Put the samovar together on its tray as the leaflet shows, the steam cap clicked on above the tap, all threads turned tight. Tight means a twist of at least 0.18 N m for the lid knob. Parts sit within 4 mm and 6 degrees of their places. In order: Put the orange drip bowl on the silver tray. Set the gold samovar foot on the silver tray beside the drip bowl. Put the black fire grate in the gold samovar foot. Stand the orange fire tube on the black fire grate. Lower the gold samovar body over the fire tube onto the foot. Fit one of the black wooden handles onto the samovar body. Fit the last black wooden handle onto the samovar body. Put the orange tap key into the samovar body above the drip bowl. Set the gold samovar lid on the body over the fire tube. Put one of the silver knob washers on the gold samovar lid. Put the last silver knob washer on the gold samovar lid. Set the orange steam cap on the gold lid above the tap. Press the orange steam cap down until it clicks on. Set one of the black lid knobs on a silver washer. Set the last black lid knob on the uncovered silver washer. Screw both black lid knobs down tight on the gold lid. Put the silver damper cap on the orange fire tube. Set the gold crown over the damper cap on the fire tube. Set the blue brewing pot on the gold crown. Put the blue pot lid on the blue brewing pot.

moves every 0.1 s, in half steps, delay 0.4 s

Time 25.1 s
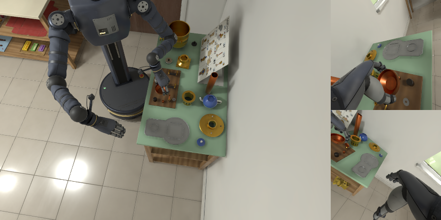C565 R435754344500600500599500484096t515488623i521606624m504606625r487607622l472604602e361733398 L494792420500600500441500581073t515497625i523409626m506408625r490457556l478459551e510775505

L497538387
L506540389
L508542394
L506546422
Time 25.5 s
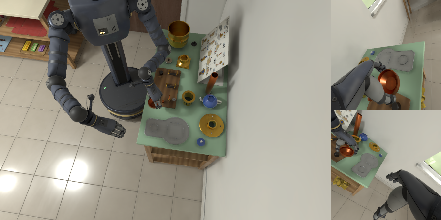C565 R435754344500600500599500484096t515488623i521606624m504606625r487607622l472604602e361733399 L486798396500600501441499581073t515497625i523409626m506408625r490457556l478459551e501773485

L503544453
L504530480
L504512494
hold
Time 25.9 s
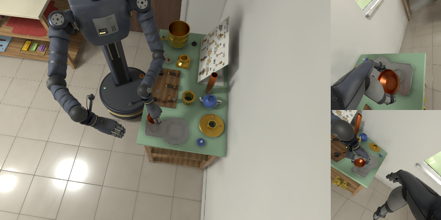C565 R435754344500600500599500484096t515488623i521606624m504606625r487607622l472604602e361733399 L486805375500600501441499581073t515497625i523409626m506408625r490457556l478459551e495768472

L503502501
hold
hold
hold
